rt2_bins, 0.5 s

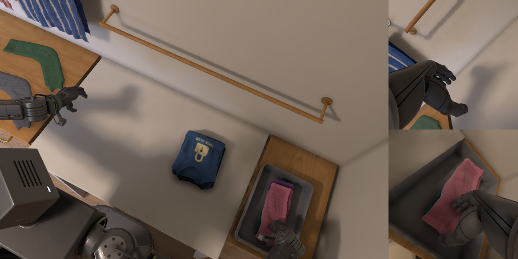R 354 -636 871, -27 0 -96, 96 0 -27, 58, tips 13 6 104, 17 79 104, 3 73 105, -11 74 102, -23 75 91. L 450 238 982, 26 -2 -97, -96 8 -26, 53, tips 13 -7 105, 18 -72 106, 3 -72 106, -11 -72 102, -22 -72 93. Base. Camera 94 -347 1999, 41 12 -90, 44 -90 8

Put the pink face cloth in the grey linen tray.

0 126 128 160 128 121 128 73 128 127 128 127 125 129 128 129 128 128 129 128 128 129 128 128 128 128 128 128 128 87 128 128 128 128 128 128 128 128 128 128 128 128 128 128 128 128 128 128
